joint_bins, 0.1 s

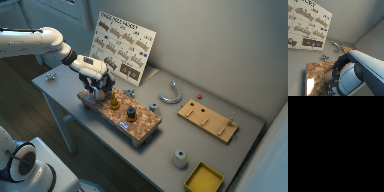R joints -29 -11 129 -61 66 75, 482 102 135, 0 0 -100, 76 -65 0, 45, tips 22 32 176, 35 100 178, 9 97 178, -14 61 79, -31 60 72. Torso joints 392. Base. Camera 86 -519 777, 54 47 -70, 66 -76 -1

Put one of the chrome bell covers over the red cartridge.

128 128 128 128 128 128 92 128 126 128 128 130 128 128 130 128 128 128 128 128 128 128 128 128 128 128
